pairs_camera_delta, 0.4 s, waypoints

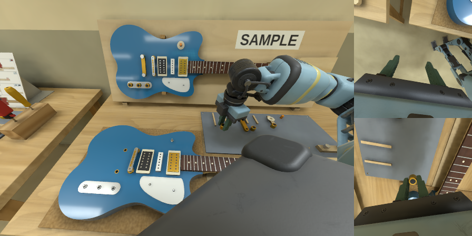R 187 29 475, 1 71 71, 33 67 -67, 21. L -465 257 128, 0 71 70, 100 6 -5, 70. Base. Head -32 45. Camera 1305, 0 -71 -71

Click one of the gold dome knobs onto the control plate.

R: position x=-134 y=+53 z=-51 rotation rx=-0.2 ry=-2.5 rz=-2.1 grip=-10 | L: position x=+0 y=+1 z=+1 rotation rx=+0.0 ry=+0.0 rz=+0.0 grip=-1 | head pan=+0.2 tilt=+0.0
